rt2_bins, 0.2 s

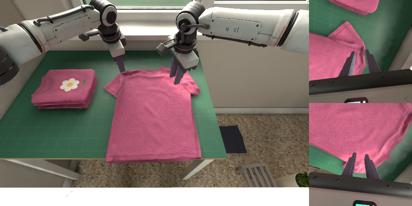R 574 -87 858, 15 3 -99, 90 41 15, 28. L 659 155 852, 23 3 -97, 88 42 22, 34. Base. Head 0 55. Camera 142 0 1294, 57 0 -82, 0 -100 0

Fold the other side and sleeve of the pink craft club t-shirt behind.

0 100 142 129 125 135 148 198 125 131 128 124 131 148 183 128 128 128 128 128
